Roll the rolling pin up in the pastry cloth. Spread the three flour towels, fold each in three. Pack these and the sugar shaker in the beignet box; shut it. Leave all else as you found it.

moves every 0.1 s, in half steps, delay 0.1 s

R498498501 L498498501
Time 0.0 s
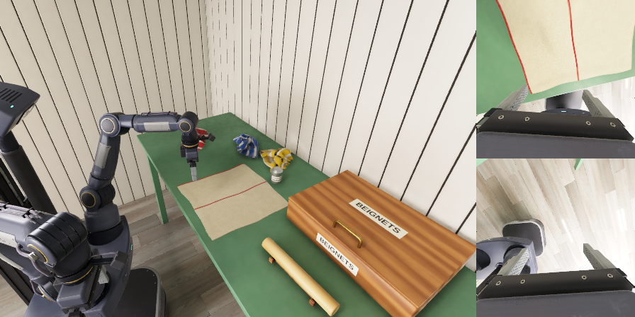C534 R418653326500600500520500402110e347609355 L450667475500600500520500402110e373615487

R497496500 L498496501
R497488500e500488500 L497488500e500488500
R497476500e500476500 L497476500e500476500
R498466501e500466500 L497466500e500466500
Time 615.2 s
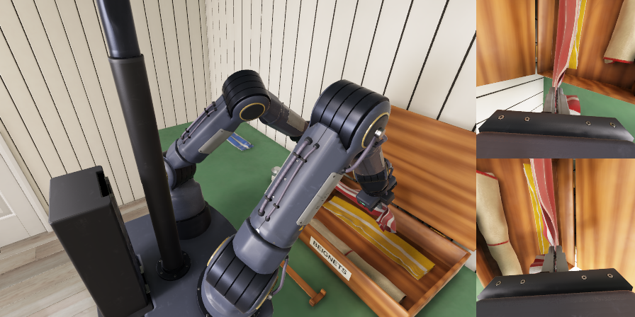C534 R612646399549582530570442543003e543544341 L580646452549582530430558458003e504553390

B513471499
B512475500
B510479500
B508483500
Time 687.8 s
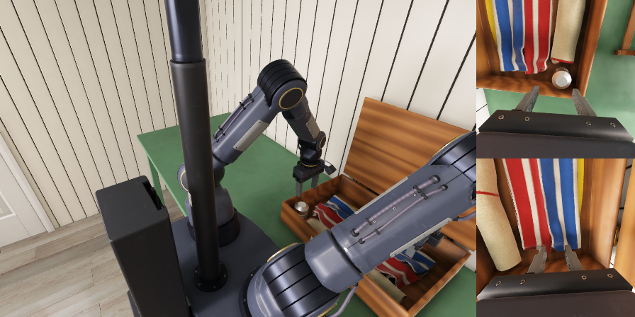C534 R635673379518598511583479552036e588560331 L563664439507600504415508447067e522548397

R485438506504500495500 L525430514508500487500e469480481
R485440506502500496500 L525432514508500487500
R486440508502500496500 L525434514508500487500
R486438508502500496500 L525432514508500487500
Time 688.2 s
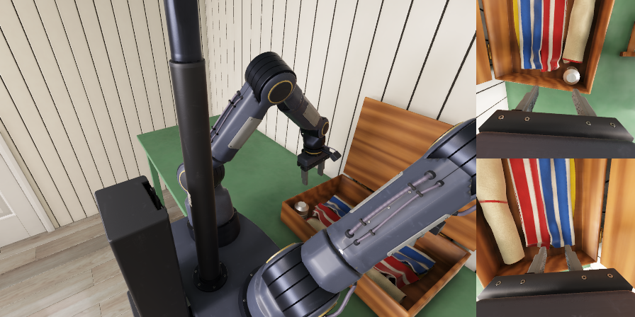C534 R632661381521597513582476551036e582553327 L568650442516598509417518448067e514544393

R486438508502500496500 L525430514509500486500
R481434511504500495497 L530428518509500486496e478490486
R474426522505500494500 L538424522509500486500
R471418528504500492500 L546418526511500485495
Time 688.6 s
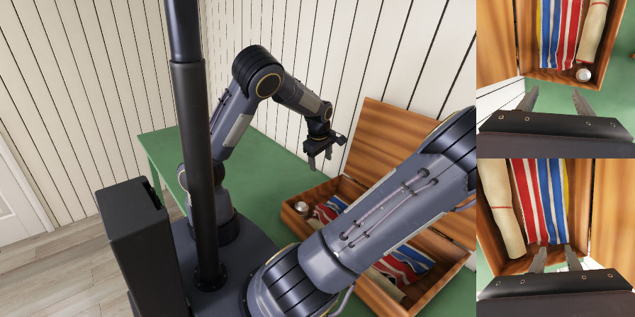C534 R629648383524596515581472551036e575547323 L574635445525595516419530450067e508540391

R468418528504500492500 L547418528510500483500
R468418528506500491497 L547418528510500483495e497498500
R468418531506500491500 L547416528512500482500e500500497
R468418531506500491500 L549416527512500482495e503502500
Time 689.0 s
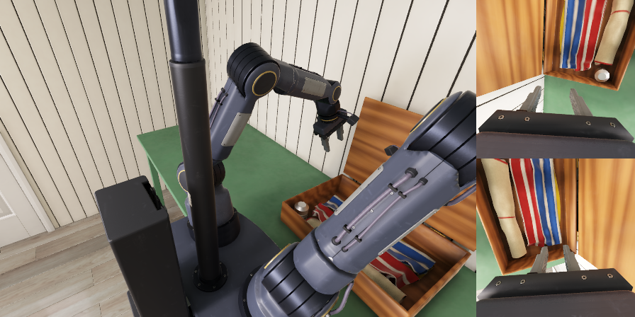C534 R623630389530594519579465549030e566541319 L585617451536590523423543452057e506539391

R469418529506500491500 L546418526510500483500e505502506
R472422530506500491500 L545424529510500483500
R477436529504500492500 L544440530508500487500
R478444531504500495497 L547450530507500490500
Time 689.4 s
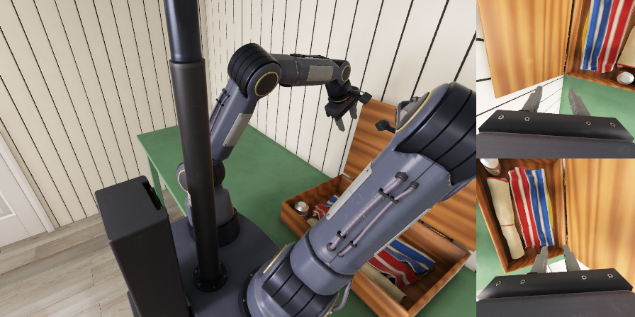C534 R617612395536590523577457548030e559537316 L596600457547583530430556456052e507539392

R479444532504500495500 L545452529507500490500
R481444531504500492500 L544452527506500488497
R481446531504500492500 L543452528506500488500
R484454529 L543464528506500491500e536520519
